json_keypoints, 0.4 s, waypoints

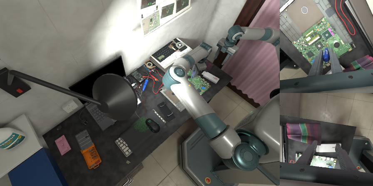R 497 -348 148, 0 0 -100, -100 1 0, 61. L 549 -133 119, 0 1 -100, 87 -49 0, 19. Base. Camera 252 577 1131, 39 -27 -88, -65 -76 -5
{"right": {"points": [497.2, -349.0, 267.6, 537.4, -348.8, 147.6, 456.9, -348.1, 147.7]}, "left": {"points": [549.3, -133.4, 238.7, 566.2, -142.3, 118.6, 532.0, -123.1, 118.8]}, "base": [0.0, 0.0, 0.000]}

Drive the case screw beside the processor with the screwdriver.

{"right": {"points": [497.5, -349.1, 267.4, 537.7, -349.0, 147.4, 457.1, -348.3, 147.5]}, "left": {"points": [549.6, -133.6, 241.6, 558.2, -137.8, 121.5, 540.8, -128.0, 121.6]}}
